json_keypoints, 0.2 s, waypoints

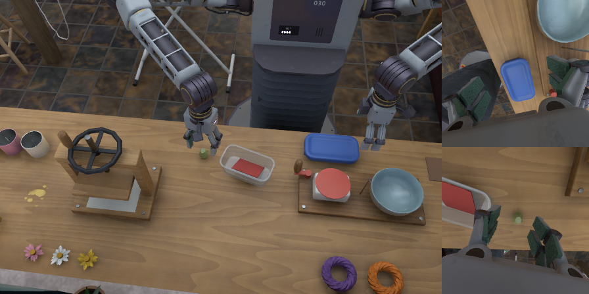R 539 -278 947, 5 -1 -100, -25 -97 -1, 65. L 474 198 987, 0 -1 -100, 100 0 0, 112. Camera 1151 -115 1913, -53 -10 -84, -13 99 -3
{"right": {"points": [532.2, -276.8, 1067.2, 549.5, -236.5, 947.7, 528.1, -318.8, 947.1]}, "left": {"points": [473.0, 199.0, 1107.5, 539.6, 198.4, 987.8, 407.6, 198.1, 987.1]}}

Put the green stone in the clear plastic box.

{"right": {"points": [536.6, -290.0, 1056.7, 547.1, -248.7, 936.7, 525.6, -331.0, 936.6]}, "left": {"points": [473.4, 199.0, 1107.1, 539.9, 198.5, 987.4, 407.9, 198.3, 986.8]}}
